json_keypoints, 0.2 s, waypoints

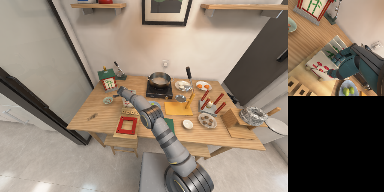R 589 373 149, 0 0 -100, 100 0 0, 20, tips 13 23 104, 20 56 106, 5 55 105. Base. Head 6 46. Camera 20 168 788, 69 7 -72, 10 -100 0
{"arm": {"points": [588.9, 372.8, 269.1, 568.4, 372.7, 149.2, 608.7, 372.8, 149.1], "thumb": [12.6, 22.7, 104.4], "index": [19.8, 55.8, 105.6], "middle": [5.4, 55.3, 105.1]}, "base": [0.0, 0.0, 0.000], "head": [0.099, 0.800]}

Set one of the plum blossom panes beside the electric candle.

{"arm": {"points": [588.9, 372.9, 269.4, 572.8, 372.7, 149.4, 604.3, 372.8, 149.3], "thumb": [12.6, 27.7, 104.4], "index": [19.8, 49.8, 105.6], "middle": [5.4, 50.3, 105.1]}}
